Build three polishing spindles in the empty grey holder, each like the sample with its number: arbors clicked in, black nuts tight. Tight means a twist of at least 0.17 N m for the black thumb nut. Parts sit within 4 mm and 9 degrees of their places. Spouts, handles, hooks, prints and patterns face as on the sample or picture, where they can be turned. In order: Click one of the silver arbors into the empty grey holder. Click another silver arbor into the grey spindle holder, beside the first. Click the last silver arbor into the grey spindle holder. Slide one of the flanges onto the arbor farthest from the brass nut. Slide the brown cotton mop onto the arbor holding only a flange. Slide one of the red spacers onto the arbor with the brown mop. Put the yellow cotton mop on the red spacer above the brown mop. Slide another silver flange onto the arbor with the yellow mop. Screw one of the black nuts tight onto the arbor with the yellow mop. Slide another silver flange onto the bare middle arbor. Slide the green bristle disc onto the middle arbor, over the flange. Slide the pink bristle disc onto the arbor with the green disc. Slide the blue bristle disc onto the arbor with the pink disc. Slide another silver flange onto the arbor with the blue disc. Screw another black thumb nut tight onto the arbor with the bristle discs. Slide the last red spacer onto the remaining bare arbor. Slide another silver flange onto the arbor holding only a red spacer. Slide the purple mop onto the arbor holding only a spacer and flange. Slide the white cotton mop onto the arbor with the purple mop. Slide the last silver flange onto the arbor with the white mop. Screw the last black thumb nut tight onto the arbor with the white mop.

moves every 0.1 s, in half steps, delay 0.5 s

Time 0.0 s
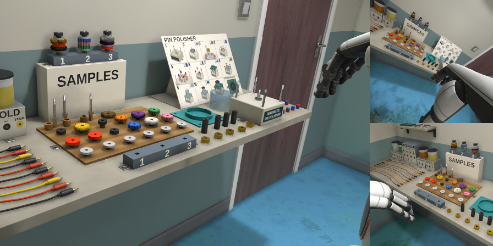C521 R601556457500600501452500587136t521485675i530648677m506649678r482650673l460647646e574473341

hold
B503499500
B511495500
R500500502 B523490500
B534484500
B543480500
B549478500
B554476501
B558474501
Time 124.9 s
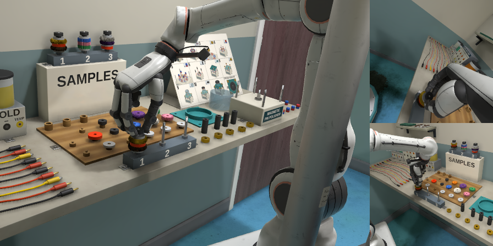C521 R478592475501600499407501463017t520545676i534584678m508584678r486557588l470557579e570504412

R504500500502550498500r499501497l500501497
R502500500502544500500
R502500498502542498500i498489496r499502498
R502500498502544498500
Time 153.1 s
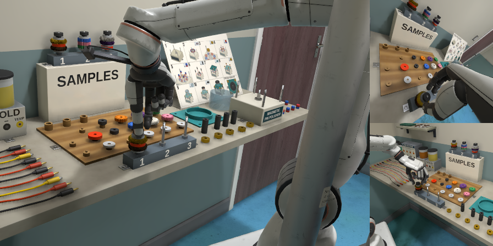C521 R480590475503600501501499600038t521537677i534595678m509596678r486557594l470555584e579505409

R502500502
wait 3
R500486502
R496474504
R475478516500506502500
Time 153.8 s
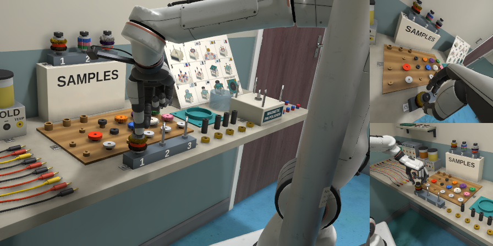C521 R480590475503600501500499600038t521537677i534595678m509596678r486557594l470555584e579505409

R451498532500512502500
R432522544498516502500
R424540548498516504500
R428552542499516506500
R445554533501512506500
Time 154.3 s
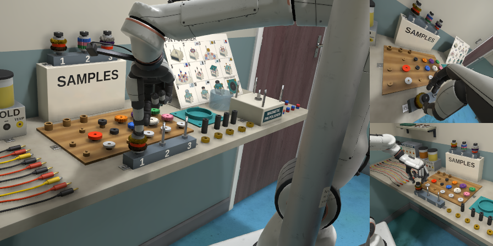C521 R478586475502600501501499600038t521537677i534595678m509596678r486557594l470555584e577505410

R470546519502508504500
R491532507
R502516500
hold
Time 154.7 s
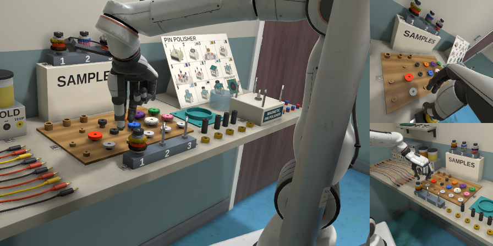C521 R463592485501600499512501599038t521537677i534595678m509596678r486557594l470555584e556505417

hold
hold
hold
R502508500
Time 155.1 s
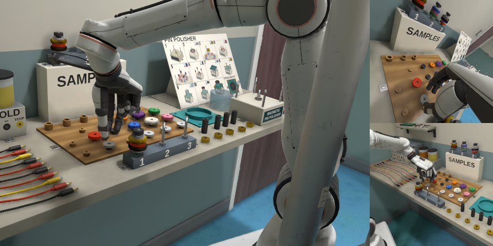C521 R457601489499600499517501598038t521537677i534595678m509596678r486557594l470555584e549507420

R502518500500498498500
R502526500
R502530498
R504528498
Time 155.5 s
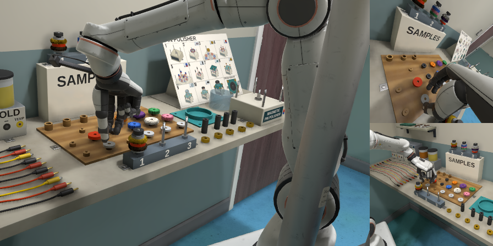C521 R457601489499600500517500599038t521537677i534595678m509596678r486557594l470555584e549507420

R504520500
R504510500
R502502500
hold
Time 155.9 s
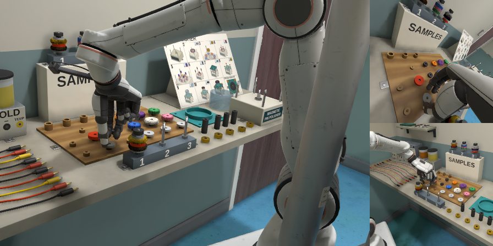C521 R457607488500600500516500599038t521537677i534595678m509596678r486557594l470555584e547507421

hold
Rt500504500i500496500m500496500
Rt500506500i500494500m500494500
Rt500506500i500494500m500494500
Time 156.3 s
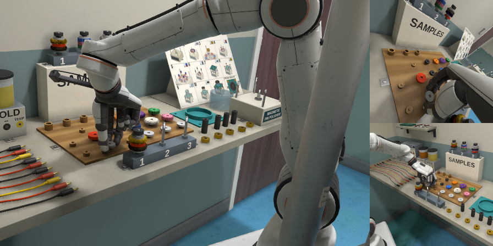C521 R457610488500600500516500599038t521537677i534595678m509596678r486557594l470555584e547508421

Rt500506500i500494500m500494500
Rt500501499i500497499m500499499
Rt500507498i499497499m500497498r500501499
Rt501513496i499495498m499495497r500500496l501501497
Rt501518495i498493498m499493497l501501496
R504496500t501516496r500500496
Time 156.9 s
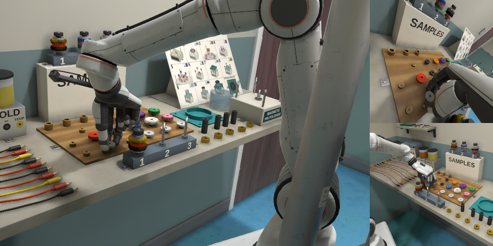C521 R457610488500600500516500599028t521541677i534590678m509591679r486557594l470555584e547508421

R502488500m500493498r500500496l501501496
R502474500r500500496
R506450501i499492498r500501496l501501497
R512430501r500501496l500501497
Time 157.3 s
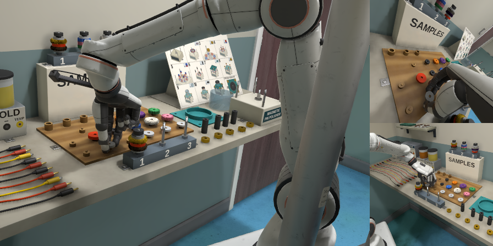C521 R457610488500600500516500599025t522543676i534589678m509590678r486557591l470556582e547508421

R528422500
R548428502r500501496l500501497
R572444504
R588464504r499501497l500501497
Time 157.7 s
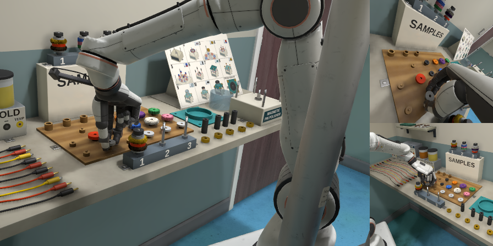C521 R457607488500600500516500599025t522543676i533589678m509589678r486557587l470557578e549507420

R598478505
R598484505t500514496r499502499
R594488504
R580492503
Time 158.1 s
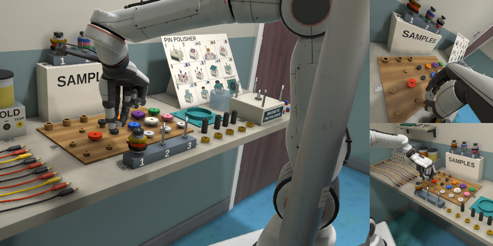C521 R465591489499600500516500599025t522543676i534589678m509590678r486558582l470558574e560505416

R550506502r500502499
R520518502
hold
R500504500
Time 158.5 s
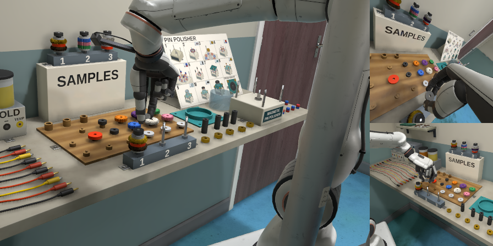C521 R485586489499600500516500599025t521543676i534589678m509590678r486559580l469559572e578505408

hold
hold
Rt501517496i499491497m500492497
R500502502t501521494i498489496m500490496
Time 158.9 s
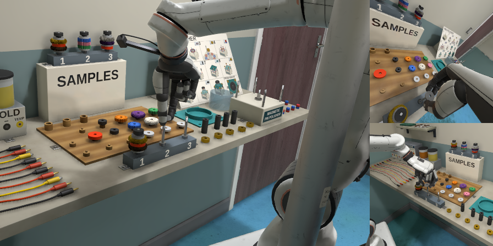C521 R494588490499600500516500599025t521543676i534589678m509590678r486561579l469559572e582506405

R500506502
R500508502t501522494i498489497m499489496
R500508502
R500506500
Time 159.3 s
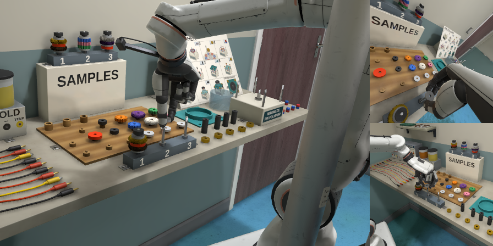C521 R494588490500600500516500599025t521543676i534588678m509590678r486561579l469559572e582505405

R502506500
R502508500
R502510500
R502510500
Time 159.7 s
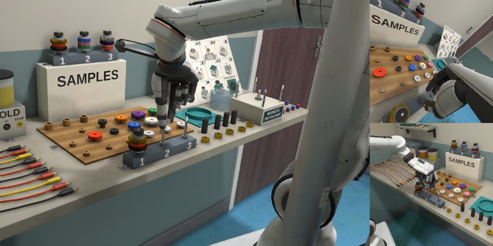C521 R494590490500600500516500599024t521544677i534588678m508589678r486561579l469559572e581505406

R502508500
R502508500
R502510500
R500510500
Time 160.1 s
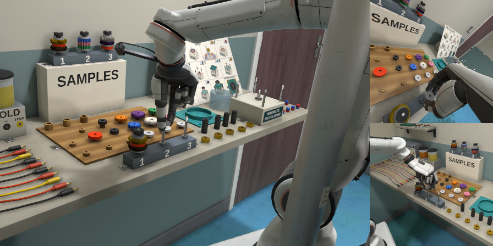C521 R494592490500600500516500599024t521544677i534588678m508589678r486561579l469559572e581505406

R500510500
R502498500
hold
hold
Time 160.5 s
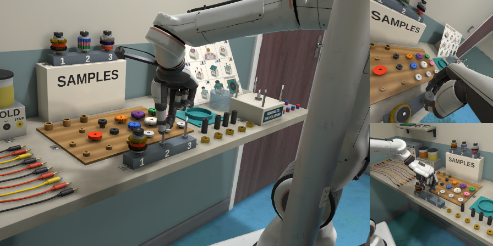C521 R494594490500600500516500599024t521544677i534588678m508589678r486561579l469559572e580505406

hold
hold
hold
hold
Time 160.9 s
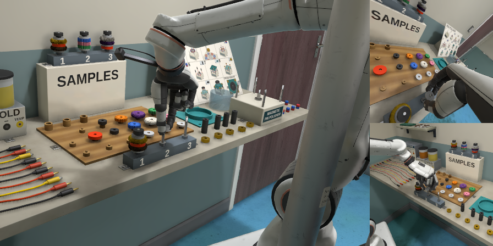C521 R494594490500600500516500599024t520544677i534588678m508589678r486561579l469559572e580505406

R500502498
R500504498
R500508500
R502508500
R502510500
R502510500
R502510500
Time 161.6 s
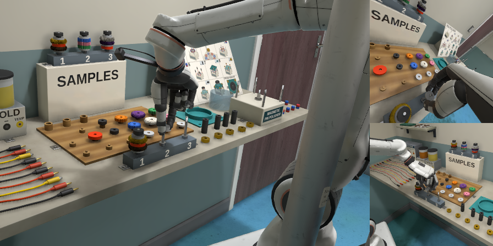C521 R494594490500600500516500599024t520544677i534588678m508589678r486561579l469559572e580505406

R502508500t502522493i498488496
R502508500
R502510500
R502510500
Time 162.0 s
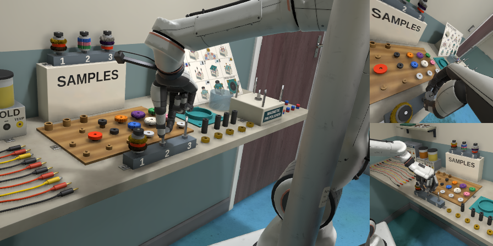C521 R494597490500600500516500599024t520544677i534588678m508589678r486561579l469559572e579505407

R500510500
R502510500
R502510500
R502508500
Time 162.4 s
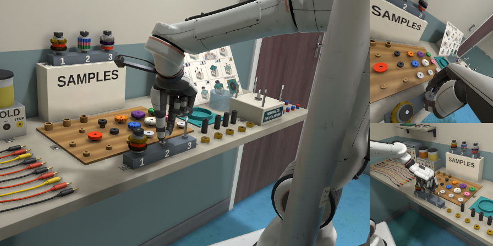C521 R494599490500600500516500599024t521544677i534588678m508589678r486561579l469559572e579505407

R500508500
R500510500
R502510500
R502508500
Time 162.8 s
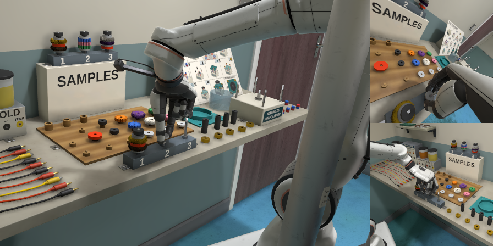C521 R494601490500600500516500599024t521544677i534588678m508589678r486561579l469559572e578505407

R502506500
hold
hold
hold
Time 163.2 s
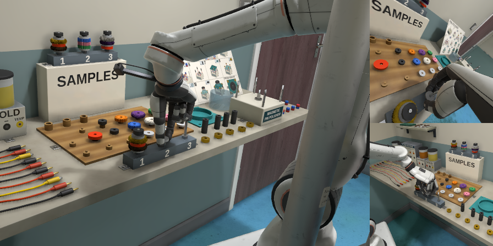C521 R494604490500600500516500599024t521544676i534588678m508589678r486561579l469559572e577505408

Rt501513497i499493498m500493498
R502498500t500502500i500499500m500499500
R502496500t500499500i500501500m500501500
R502494500t500499500i500502500m500501500
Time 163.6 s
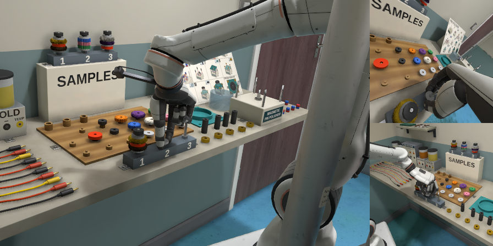C521 R494605490500600500516500599024t521544677i534588678m508589678r486561579l469559572e577505408

R500486500t500499499m500502499
R500474500t500498500i500502500m500502500
R502448502t500493500i500507500m500508500r500498503l501498503
R501426508500496500500t501492500i500509500m500508500r500499505l500498504
R498426526500484500500t501495500r500496506l501497508
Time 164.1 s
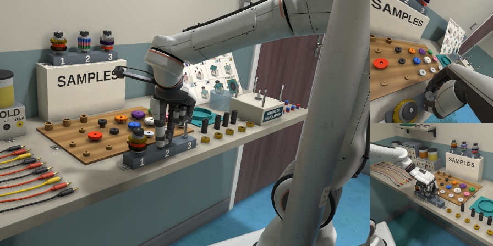C521 R494604490500600500516500599027t520541677i534589678m508591679r486561579l469559572e577505408

R494440542500474500500m501502500r500498508l500499506
R493464554500468500500m501500500r500500506
R491488559500464500500r500501505l501500502
R491504561500464500500r500500503l501500502
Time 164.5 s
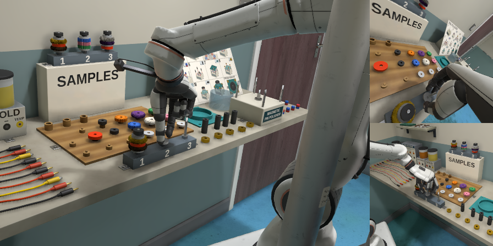C521 R494596490500600500516500599037t520537677i534594678m508596678r486560581l469558573e580505406

R493512562502464502500r500500503l501500502
R493514562502462504500r500499502l500500503
R493514560502464504500
R493514562502464502500r500499501
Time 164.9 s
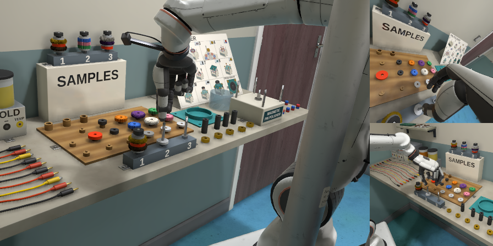C521 R492585500500600500495500600045t521534677i534599678m509600678r486558590l469556580e579505405

R493514560502464502500l501499501
R493514562502464502500
R493514562502464504500
R493514562502464504500
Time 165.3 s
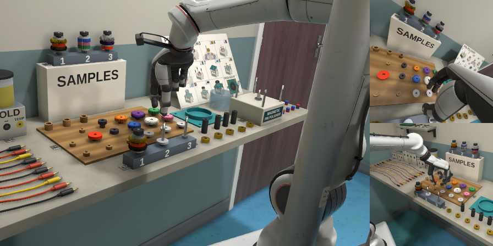C521 R490587513501600499467501594045t521534677i534599678m509600678r486558593l469556584e572504409

R492514564502464502500
R491516561502464502500
R491516559500464502500
R493514560500464504500
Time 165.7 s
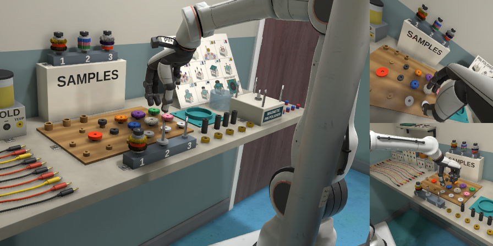C521 R488590526501600499442501582045t521534677i534599678m509600678r486557594l470555585e565505419

R493514560500464504500
R493514560500464502500
R491514557500464502500
R491514557502464502500
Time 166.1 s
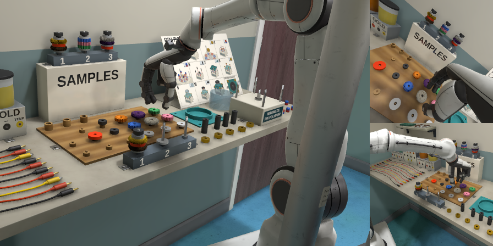C521 R487593540501600500422501562045t521534677i534600678m509600678r486557594l470555585e559508435

R493514556502466502500
R497518540500476502500
R498522520500488500500
R499514506
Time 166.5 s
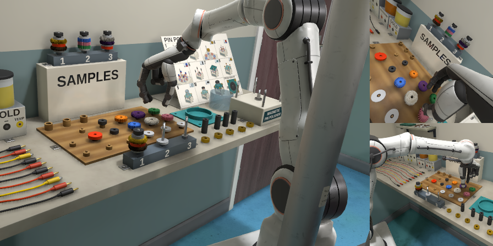C521 R485596554500600500407501538045t521534677i534599678m509600678r486557594l470555585e553516454

hold
hold
hold
hold
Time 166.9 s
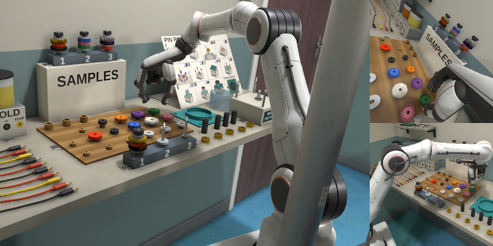C521 R483600564500600500401500517045t521534677i534600678m509600678r486557594l470555585e550526467

hold
R502496498
R500496496
hold
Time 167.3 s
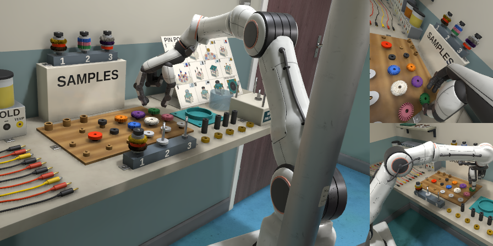C521 R483602564500600500401500516045t521534677i534600678m509600678r486557594l470555585e550526467

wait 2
R504506498
R504516500
R504526500
R504530498
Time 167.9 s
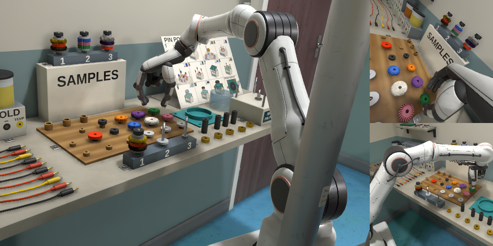C521 R483601564500600500401500516045t521534677i534600678m509600678r486557594l470555585e550525467

R502526498
R502518498
hold
hold
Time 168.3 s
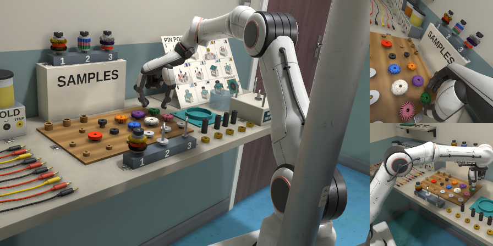C521 R483605564500600500401500516045t521534677i534600678m509600678r486557594l470555585e550526467

R500498500
hold
Rt500503500i499496500m500497500
Rt500506500i499494500m500495500
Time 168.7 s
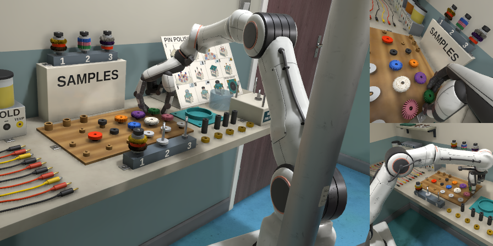C521 R484609564500600500401500516045t521534677i534600678m509600678r486557594l470555585e550526468

Ri500494500m500495500
R502498498t500505500i500494500m500495500
Rt500499500i500499500m500494500
Rt500504499i500497499m500499499
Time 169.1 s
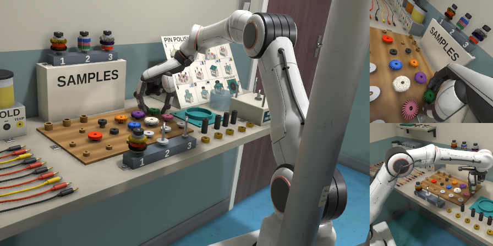C521 R484609564500600500401500516043t521534677i534599678m509599678r486557594l470555585e550527468

Rt501510497i499495498m500498498r500501497l500501498
Rt501516496i499492498m499496497r500500496l501500496
R502496498t501512497i499494498m500495498r500500496l501501496
R500484498i499493499m500495499r500500496l501501496
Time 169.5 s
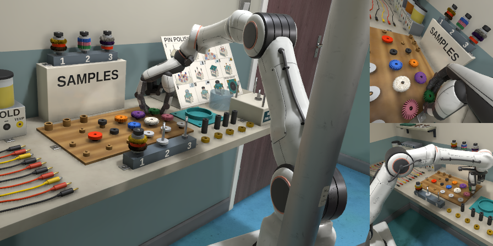C521 R484609564500600500401500516036t521537677i534594679m509593679r486557594l470555585e550526468

R501470494t501511498r500500496l501501496
R504454474t501512498r500500496
R510444451i499492498r500501496l500501497
R515450423t501513497r500501496l500501497
